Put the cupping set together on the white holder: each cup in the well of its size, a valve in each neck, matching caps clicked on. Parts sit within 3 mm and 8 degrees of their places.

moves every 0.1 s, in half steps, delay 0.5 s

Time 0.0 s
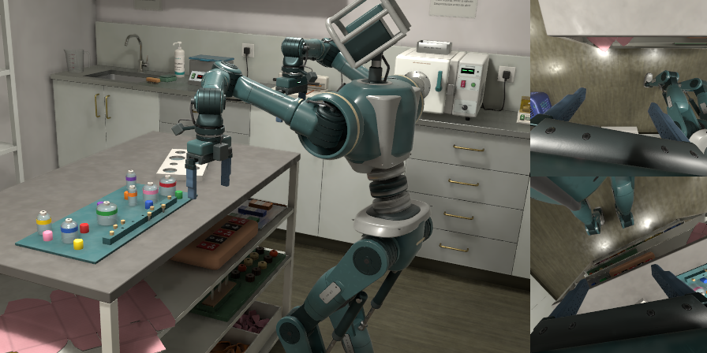C518 R523611725501600499442500418110e555566792 L471628600501600500558500581110e473573675

hold
B500501503
B501504509
B503509519
B504513529
B505517539
B506521547
B507525555
B508528561
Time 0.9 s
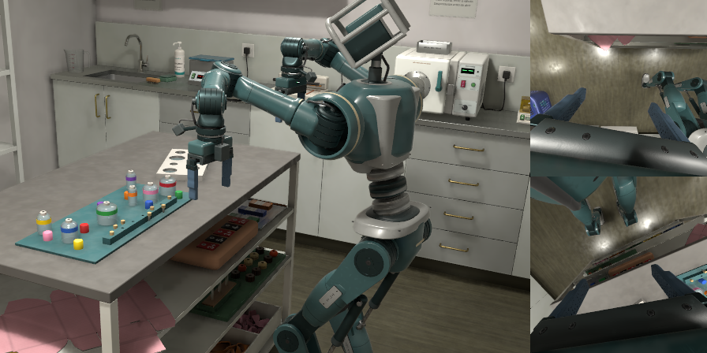C518 R522611723500600499444500417110e554566791 L472628598500600500557500582110e473573674

B509530567
B509533573
B509535577
B509536580
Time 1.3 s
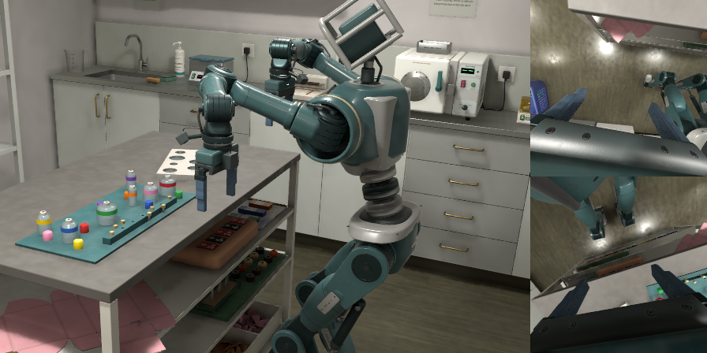C518 R513611710501600499454500411110e538566782 L478628579500600500546500589110e470573657

B509536582
B509537582
B509537581
B509536580
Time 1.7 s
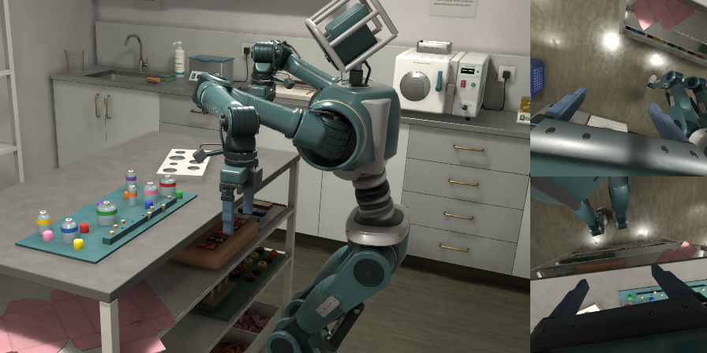C518 R500611685501600500474500404110e511566762 L493628550500600500527500596110e469573626

B509534577
B509532572
B508530567
B507528561
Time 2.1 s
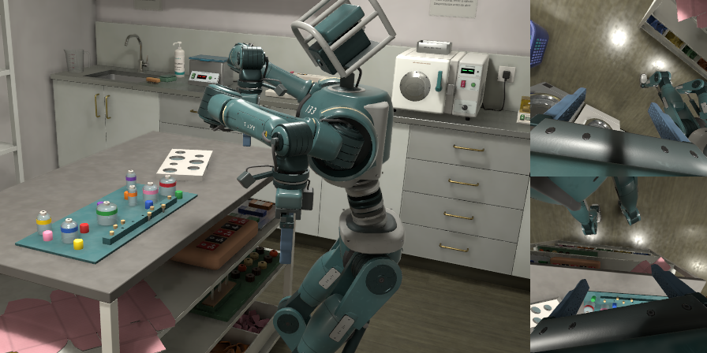C518 R492611653501600500498500400110e484566731 L518628520500600500503500600110e477573588

B507524554
B506520546
B505516538
B504513529
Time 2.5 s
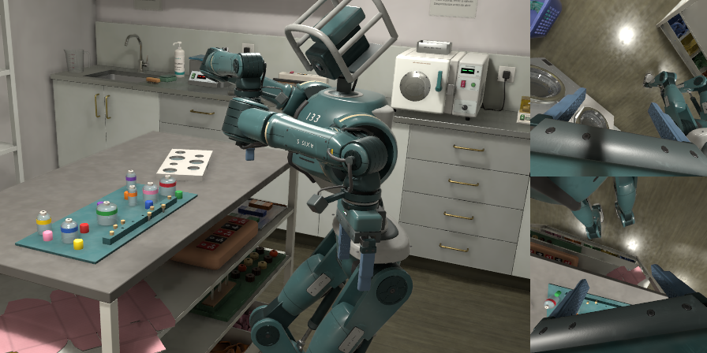C518 R493611623501600500520500402110e467566696 L548628499500600501480500598110e492573556

B503509519
B501504509
hold
hold
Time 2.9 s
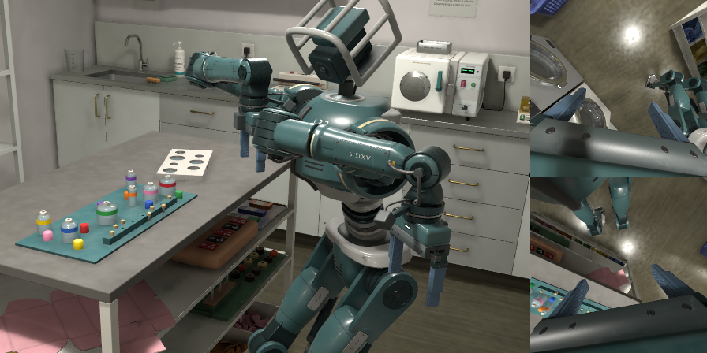C518 R497611602501600500535500406110e460566669 L570628489500600501465499594110e508573535

hold
hold
hold
hold
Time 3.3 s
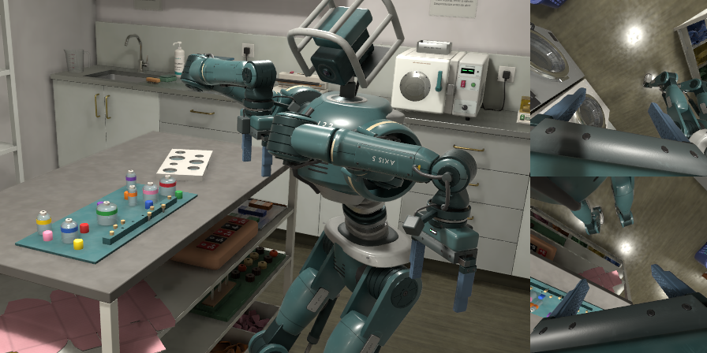C518 R499611596501600500540500408110e458566658 L578629486500600501461499592110e515573528

hold
R494500499498504500500
R484498497496514499500
R470498497494524499500
R454496497492536499500e486514526
R438496496488548498500e482520536
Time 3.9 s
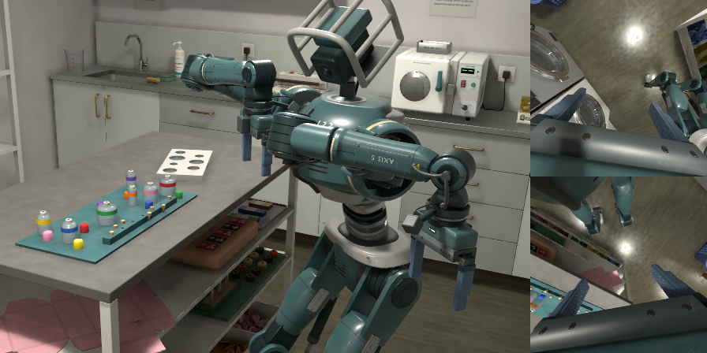C518 R499611597501600500540500408110e458566659 L578628486500600501461500592110e515573528

R423496500486560498500e480522547
R408498505484570497500e481524556
R393500513482580497500e481528566
R380504525483588495500e482534572
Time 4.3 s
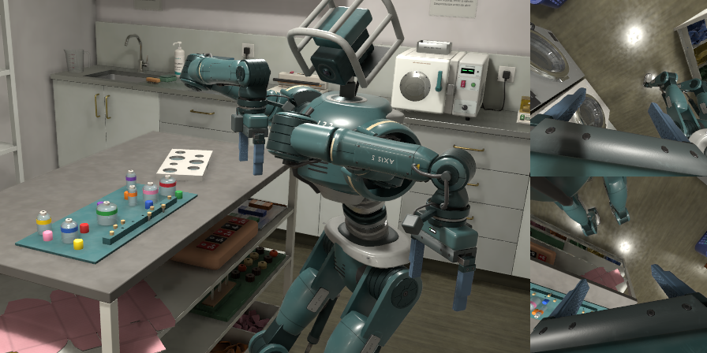C518 R494611596501600497528497404110e457567661 L578628486500600501461500592110e515573528

R370508538481596493500e487534579
R359512554481604493500e492536586
R355518571481610493500e499538591
R353526591479614492500e507538594
